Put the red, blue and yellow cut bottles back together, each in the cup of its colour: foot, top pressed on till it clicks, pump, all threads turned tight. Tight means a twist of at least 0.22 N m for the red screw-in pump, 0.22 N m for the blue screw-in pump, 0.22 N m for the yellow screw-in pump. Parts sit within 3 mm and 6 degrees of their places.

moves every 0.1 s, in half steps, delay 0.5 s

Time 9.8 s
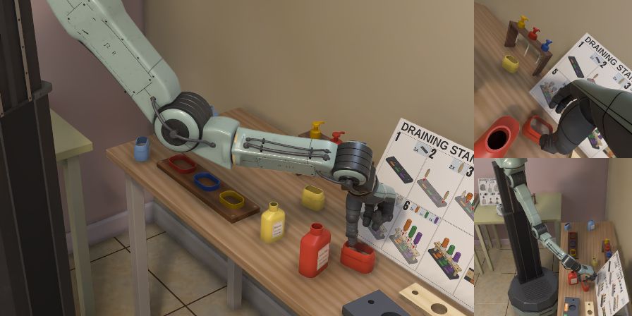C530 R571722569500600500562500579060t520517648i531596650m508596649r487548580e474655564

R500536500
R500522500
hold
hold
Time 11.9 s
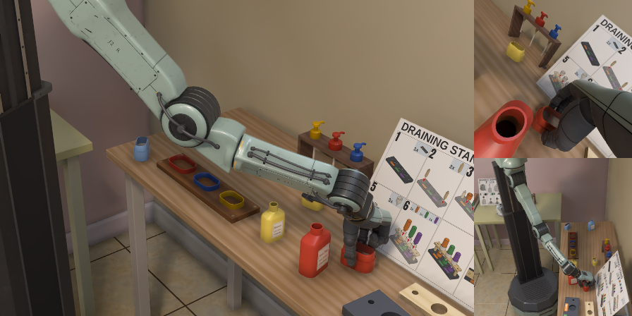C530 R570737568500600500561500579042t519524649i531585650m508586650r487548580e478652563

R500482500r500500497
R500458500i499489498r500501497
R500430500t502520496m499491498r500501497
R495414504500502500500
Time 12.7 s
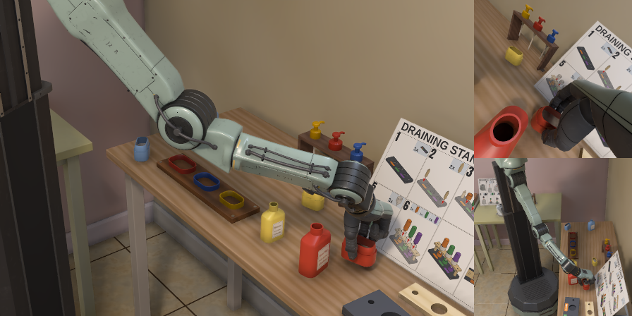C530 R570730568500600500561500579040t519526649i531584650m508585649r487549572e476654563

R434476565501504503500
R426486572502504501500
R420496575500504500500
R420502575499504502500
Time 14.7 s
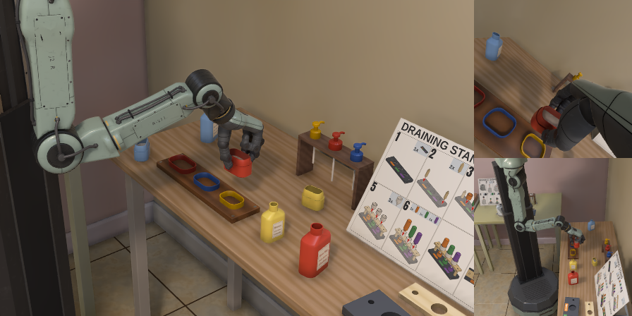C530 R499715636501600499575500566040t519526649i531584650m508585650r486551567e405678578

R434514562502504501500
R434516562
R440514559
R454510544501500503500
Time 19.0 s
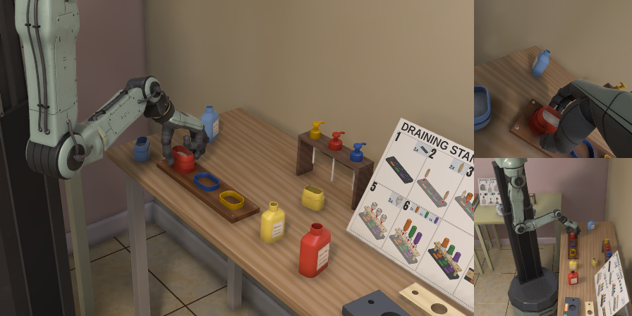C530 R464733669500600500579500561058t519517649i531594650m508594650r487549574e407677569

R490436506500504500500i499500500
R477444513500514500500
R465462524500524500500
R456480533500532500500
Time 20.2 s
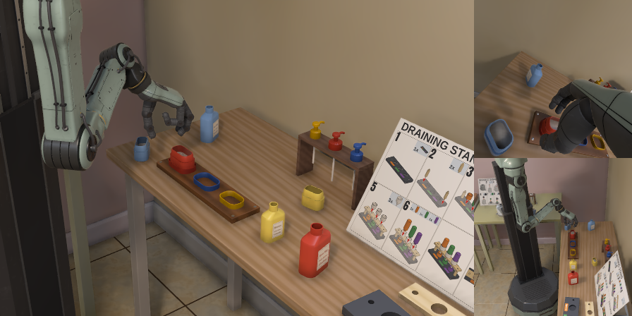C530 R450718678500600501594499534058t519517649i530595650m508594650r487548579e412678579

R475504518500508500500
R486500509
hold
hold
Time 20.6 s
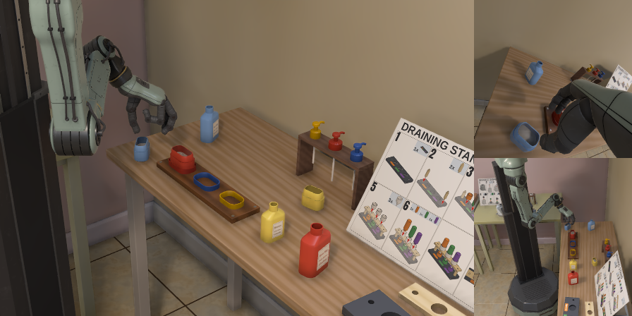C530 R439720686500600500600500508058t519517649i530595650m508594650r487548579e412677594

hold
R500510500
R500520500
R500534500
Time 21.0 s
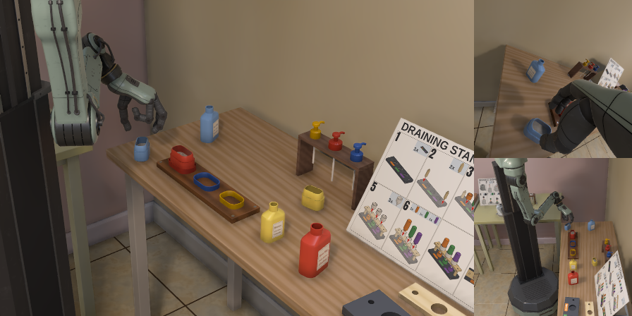C530 R433721690501600500600499499058t519517649i530595650m508594650r487548579e410676601

R498546499
R498552499
R500552500
R500540500
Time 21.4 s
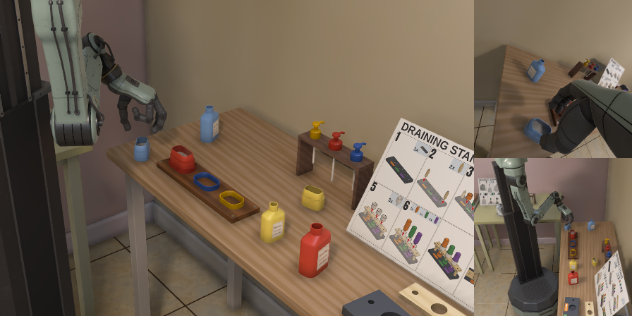C530 R433722690500600500600500499058t519517649i530595650m508594650r487548579e410676600

R500524500
hold
hold
R501500498
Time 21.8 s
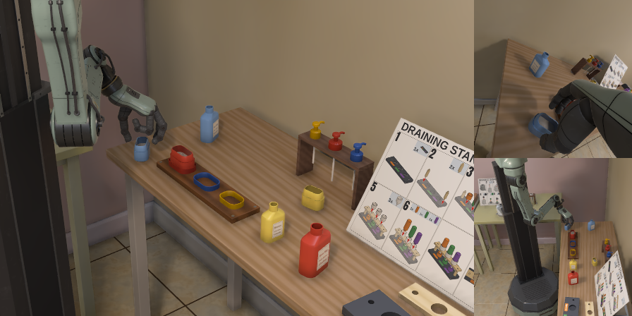C530 R433731690500600500600500499058t519517649i530595650m508594650r487548579e410676600

hold
Rt500502500i500498500m500498500
Rt500505500i500495500m500495500
hold
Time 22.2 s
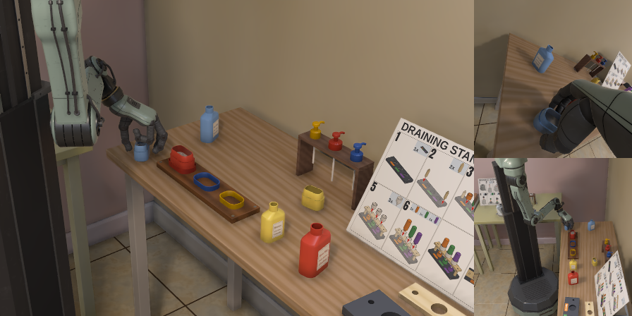C530 R433737690500600500600500499058t519517649i530595650m508594650r487548579e410676600

Rt500505500i500495500m500495500
Rt500504500i500495500m500495500
Rt500504500i500495500m500495500
Rt500504500i500495500m500495500
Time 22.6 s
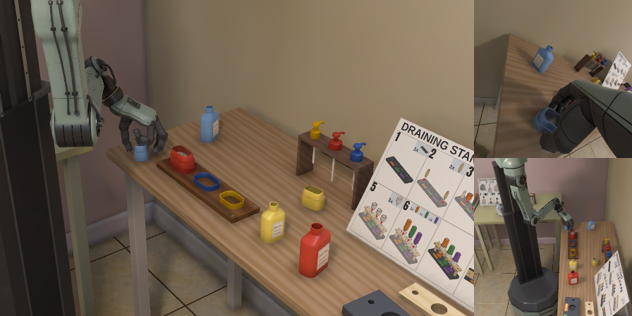C530 R433737690500600500600500499056t519518649i530594650m508593650r487548579e410676600

Rt500504500i500495500m500495500
Rt500501500i500495500m500495500
Rt500504499i500498499m500499499
Rt501512498i500496499m500496498r500501498
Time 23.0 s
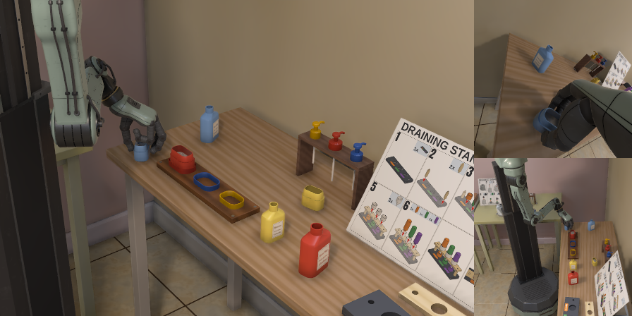C530 R433737690500600500600500499044t519524649i530587650m508587650r487548579e410676600

Rt502521495i499493498m500493497r500500496
R500498500t502521495i499491498m500491497
R500486500t502521495i499489498m500490497r500500497
R501472498r500500497
R506450492500494500500r500500497
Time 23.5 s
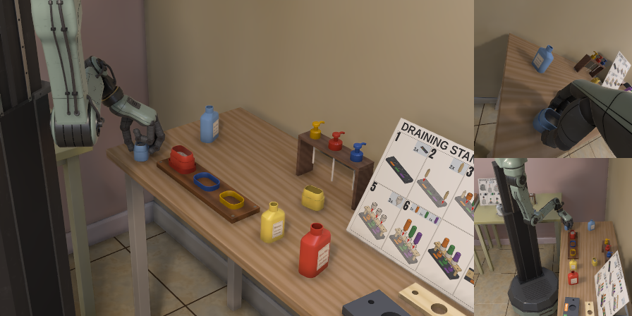C530 R433737690500600500600500499038t519525649i530582650m508582650r487548579e410676600

R516430486500488500500r500501497
R533424472500482500500r500501497
R547428457500476500500
R560446446500472500500r500501497
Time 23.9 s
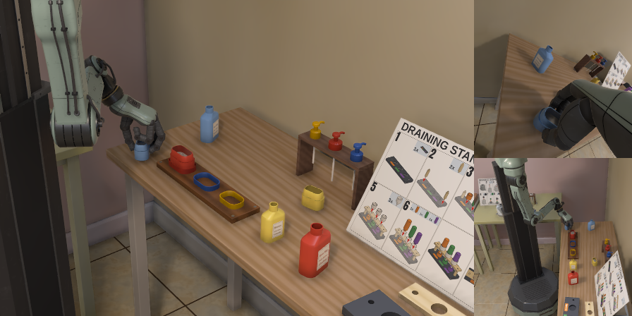C530 R433736690500600500600500499036t520528648i531583650m508583650r487548575e410676600

R571464438498472499500
R575480433498472499500
R575490435500474500500r500502499
R568498439501476498500
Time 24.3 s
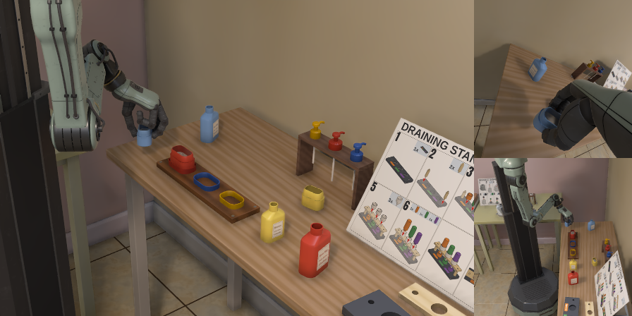C530 R437722686500600500600500508036t520528648i531583650m508583650r487549571e411677594

R564504443501476498500
R560508446501478498500
R558512449501480498500
R555514452499480497500
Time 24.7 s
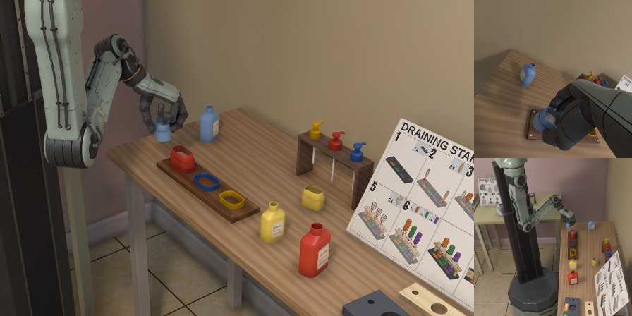C530 R452713673499600500596501529036t520528648i531582650m508583650r487550568e412678578

R554522454499482497500
R551534454501484498500
R538538466501488498500
R519532481498494499500
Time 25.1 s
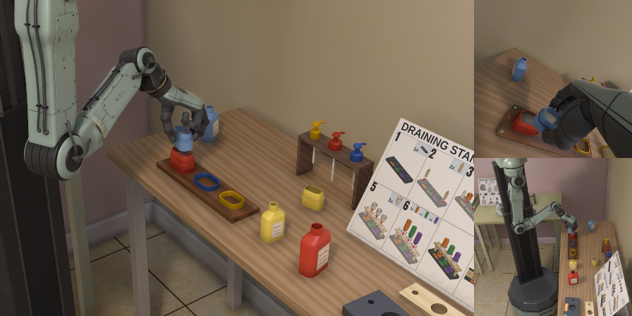C530 R467714660499600500589501546036t520528648i531582650m508583650r486552568e405677567

R505522494498498499500
hold
hold
R500500500
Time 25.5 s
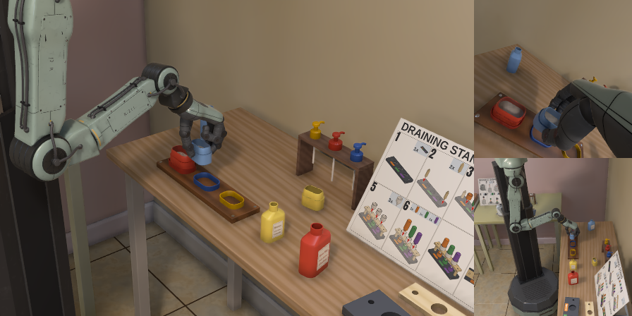C530 R479719650499600500581500559036t520528648i531582650m508583650r486552568e399676567

R501508498
R499518497
R499524497
R501528498500498500500
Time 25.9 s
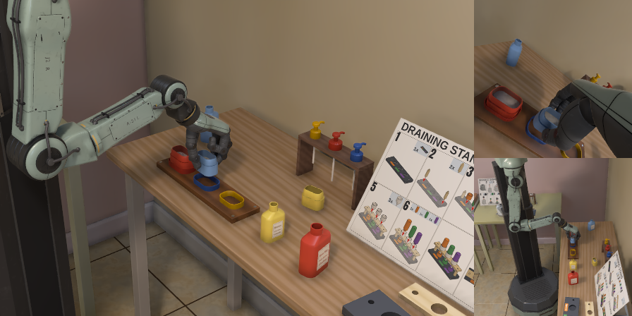C530 R481724647500600500579500561036t520528648i531582650m508583650r486552568e397676567

R501526498
R501522498
R500518500
R500514500
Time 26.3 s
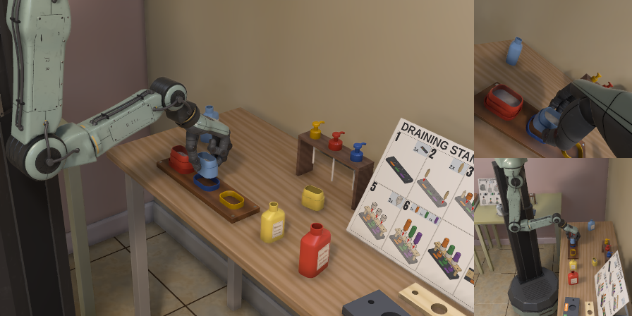C530 R481726647500600500579500561036t520528648i531582650m508583650r486552568e397676567

R500508500
hold
hold
Rt501510498i499495499m500495499
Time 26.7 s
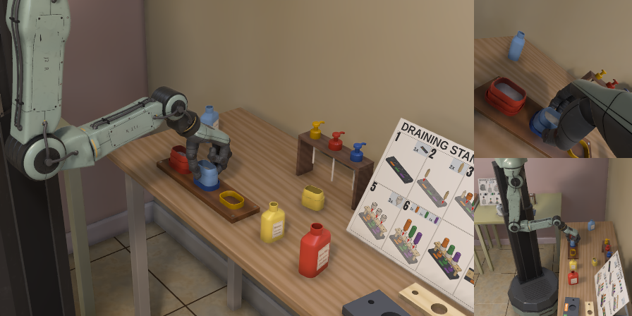C530 R481732647500600500579500562036t520528648i531582650m508583650r486552568e397676567

Rt500499500i500499500m500499500
Ri500501500m500501500
hold
Rt500501500i500501500m500501500
Rt500499500i500501500m500501500
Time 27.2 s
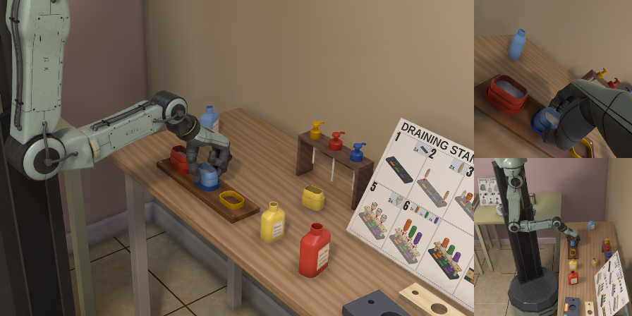C530 R481733647500600500579500562036t520528648i531582650m508583650r486552568e397676567

Rt500496500i500506500m500506500r500500501
R500500500t500491500i500510500m500510500r500498505
Rt500490500i500511500m500511500r500499506
Rt500489500i500511500m500510500r500499506
Rt500491500i500509500m500509500r500499506
Rt500495500r500498505
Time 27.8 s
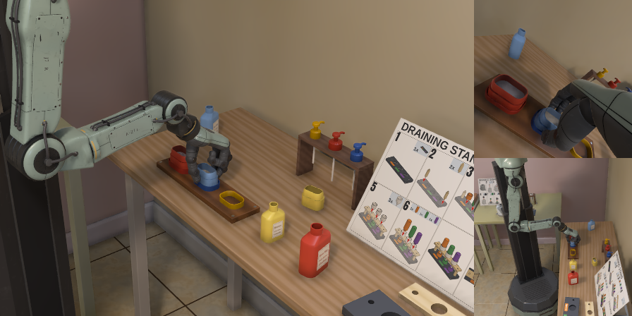C530 R481734647500600500579500562041t519525649i531585650m508585650r486552568e397676567

Rr500498504
hold
R500494500
R500482500
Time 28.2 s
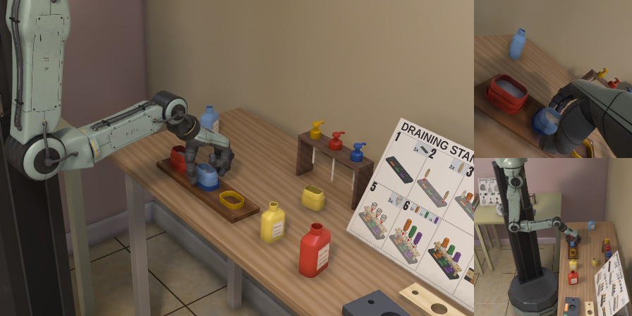C530 R481734647500600500579500562066t519513649i531598650m509598650r487551575e397676567

R505462498
R513440496500502500500
R529438492500510500500
R549456487500522500500
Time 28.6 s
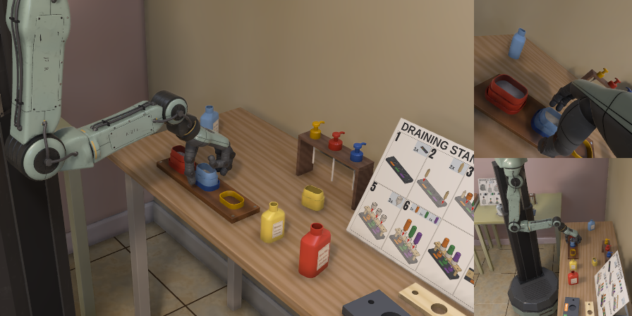C530 R481733647500600500579500562073t519510649i531602650m509602650r487548579e397676567

R560476484500530500500
R559488486500534500500
R558494485498536499500
R556496484498536499500
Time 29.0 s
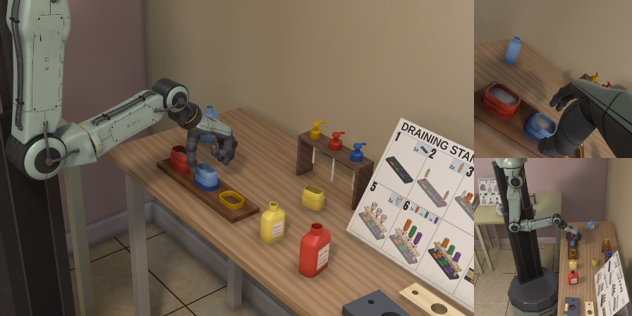C530 R483723646500600500580500560073t519510649i531602650m509602650r487548579e397676567

R555498486500536500500
R557500487500536500500
R555502486498536499500
R555502486498536499500
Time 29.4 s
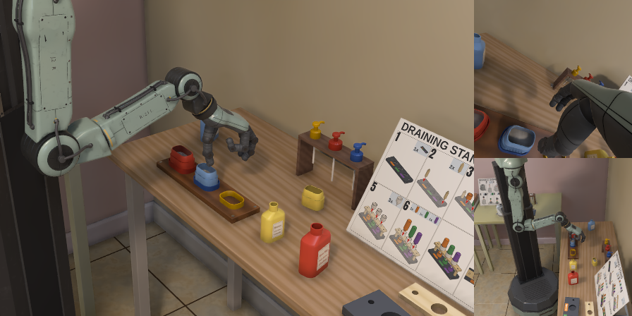C530 R496719643500600501592500540073t519510649i531602650m509602650r487548579e403677573

R555502486498536499500
R556502484498534499500
R557504487498534499500
R555504486500536500500
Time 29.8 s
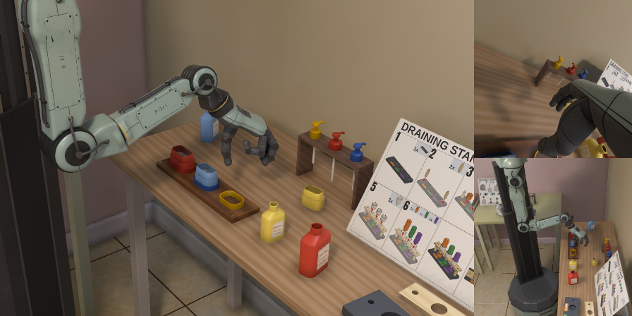C530 R509718640500600501599500513073t519510649i531602650m509602650r487548579e411678579

R555502486501536498500
R556502484499536497500
R556504484498536499500
R557504487498534499500
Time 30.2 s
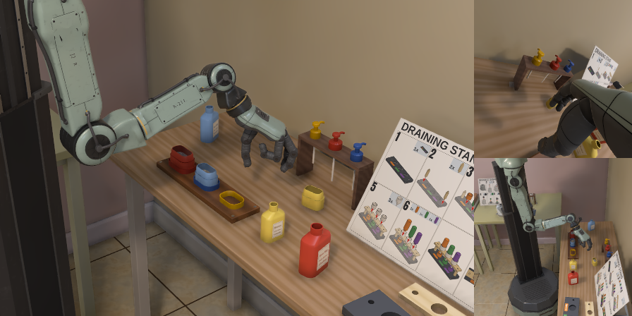C530 R521719636500600500599501486073t519510649i531602650m509602650r487548579e420677586

R557504487498532499500
R558502485500530500500
R550502486500524500500
R538502488498512499500
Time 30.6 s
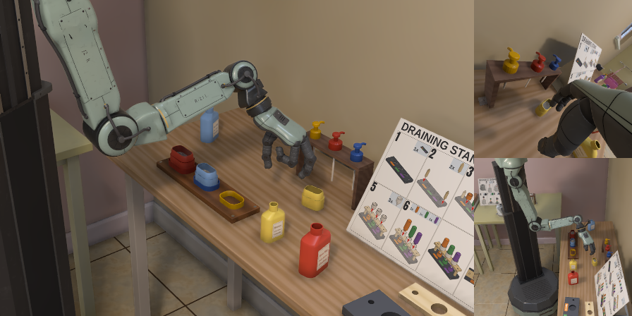C530 R535720632500600501590500456073t519510649i531602650m509602650r487548579e434674595

R523500494498504499500
R510498498
R500500500501500498500
hold
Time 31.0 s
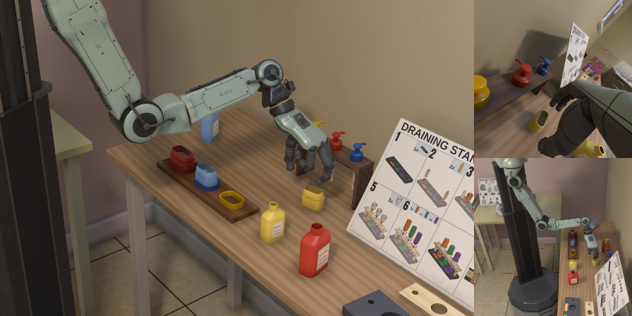C530 R546721630500600500579501438073t519510649i531602650m509602650r487548579e444671600

hold
hold
hold
R498500499
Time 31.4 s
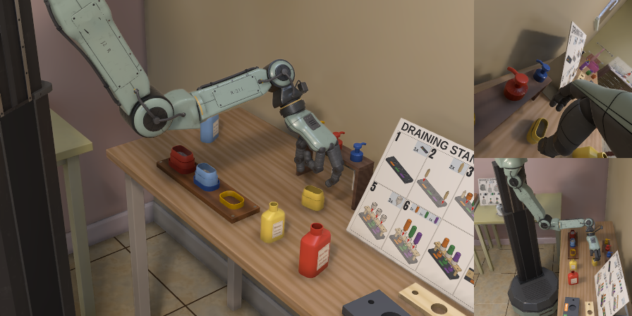C530 R551721628500600500576500435073t519510649i531602650m509602650r487548579e450668602

hold
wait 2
R500508500
R500520500
R500534500
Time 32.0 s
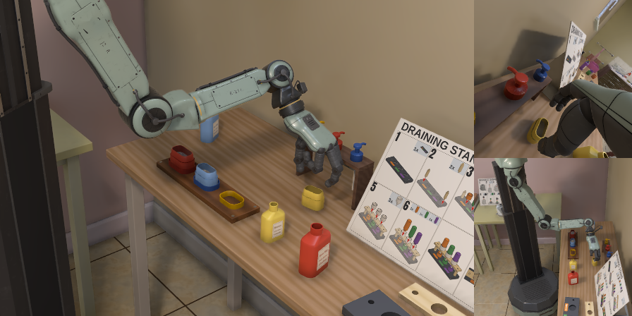C530 R550721629500600500576500435073t519510649i531602650m509602650r487548579e449668602

R500546500
R500552500
R500550500
R500538500
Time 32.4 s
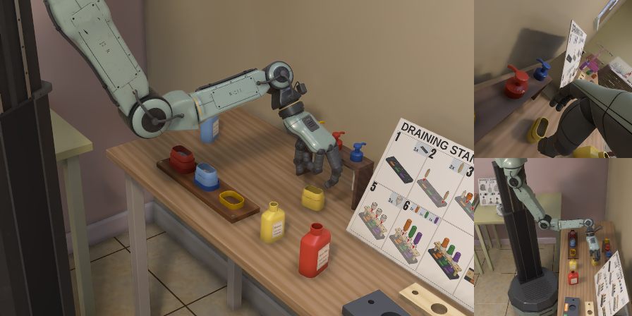C530 R550722628500600500576500435073t519510649i531602650m509602650r487548579e449668602

R500524500
R500512500
hold
hold
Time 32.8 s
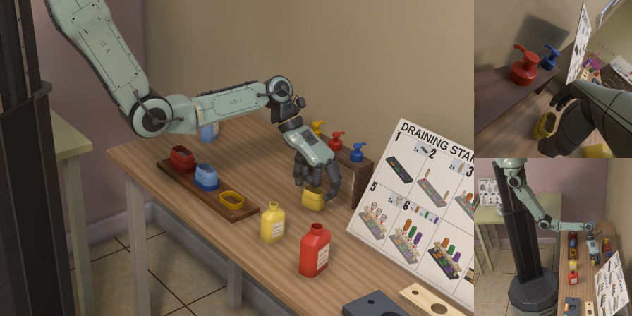C530 R550733628500600500576500435073t519510649i531602650m509602650r487548579e450668602

Rt500502500i500499500m500498500
Rt500506500i500496500m500495500
hold
Rt500505500i500496500m500495500
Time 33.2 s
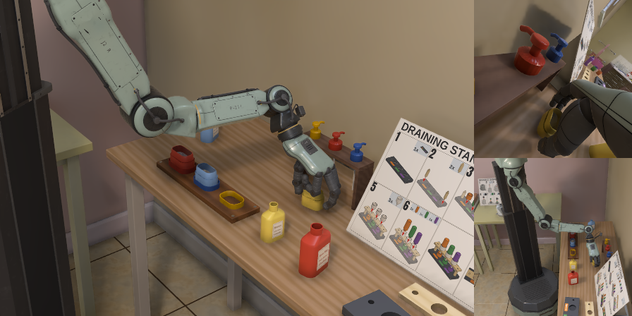C530 R550737629500600500576500435073t519510649i531602650m509602650r487548579e450668602

Rt500504500i500496500m500495500
Rt500504500i500495500m500495500
Rt500504500i500495500m500495500
Rt500504500i500494500m500495500
Rt500499500i500494500m500499500
Ri500494500
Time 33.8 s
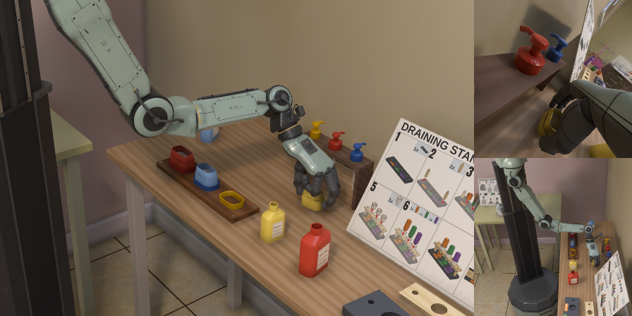C530 R550737629500600500576500435063t519515649i531598650m509597650r487548579e450668602

Rt500505499i500498499m500497499
Rt501515498i499496498m499494498r500501497
Rt502522497i499492498m499490498r500500496
Rt502522497i499490499
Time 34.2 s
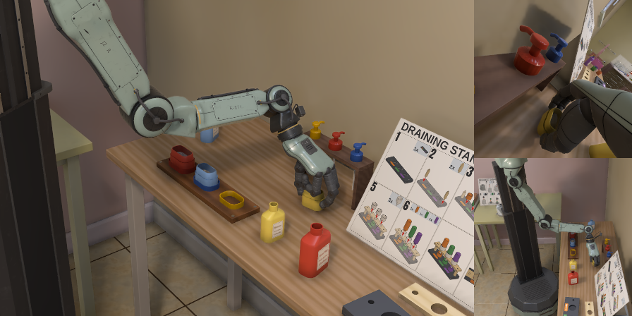C530 R550737629500600500576500435054t520519649i531592650m508592650r487548579e450668602

R500498500i499489499m500489498r500500497
R498488499m500489497r500500497
R491476500r500500497
R470464498500502500500t501521496r500501497
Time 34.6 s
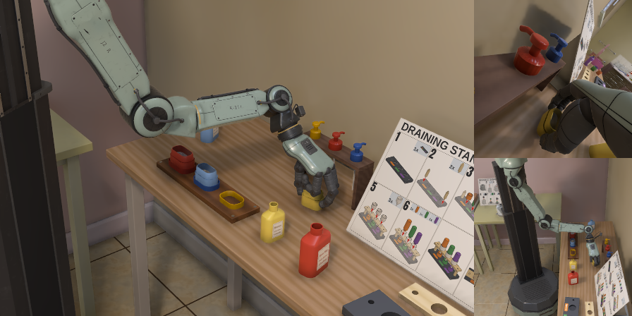C530 R550738629500600500576500435052t519519648i531590650m508591650r487549579e450668602

R448458495500506500500r500501497
R426462495500510500500
R408472495499512502500r500501497
R399482495499512502500
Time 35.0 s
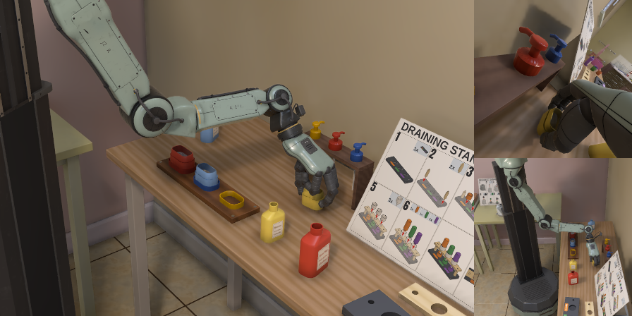C530 R550736628500600500576500435051t520520649i531590650m508590650r487549574e450668602

R400488493499512502500
R400492493499514502500r500502499
R400494493499514502500
R408496495501512503500
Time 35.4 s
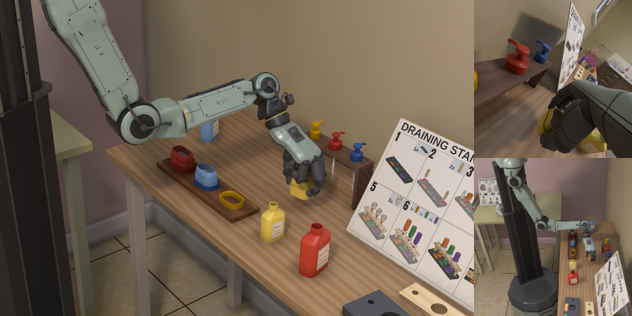C530 R540728628501600500573500432051t520520649i531589650m508590650r487550570e441672599

R420496494501508503500
R441498496499506502500
R463500497
R484500501
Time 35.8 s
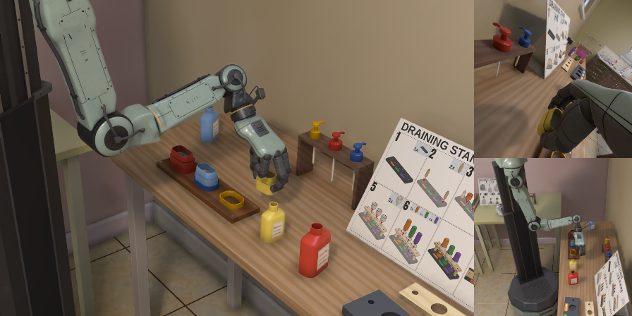C530 R517725626501600500567499425051t520520649i531589650m508590650r487551568e427676592

R496500500
hold
hold
R500510500
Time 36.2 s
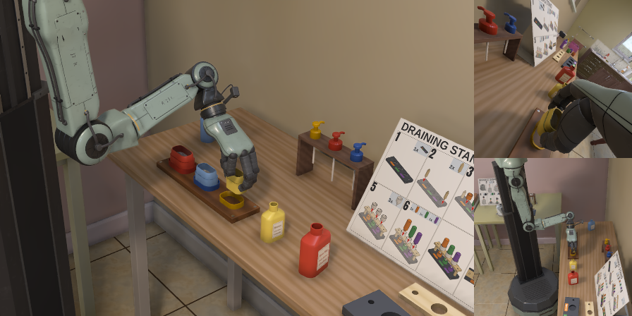C530 R500724625501600500561499421051t520520649i531589650m508590650r487552568e417678586

R501520498
R501526498500502500500
R500528500
R500526500
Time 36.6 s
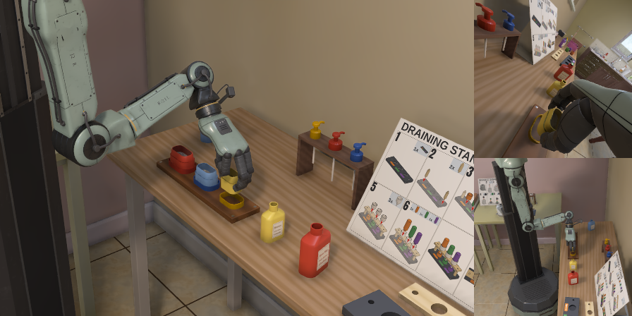C530 R498724625500600500561500421051t520520649i531589650m508590650r487552568e416678585

R498522499
R500518500
R498516499
Rt500521496
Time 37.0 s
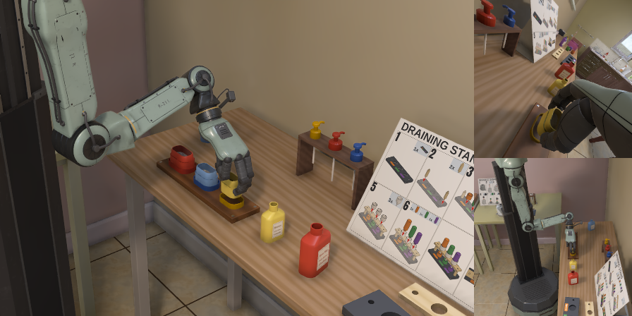C530 R498728625500600500560500420051t520520649i531589650m508590650r487552568e416678585

R500502500
hold
hold
Rt500516498i499492499m500492498
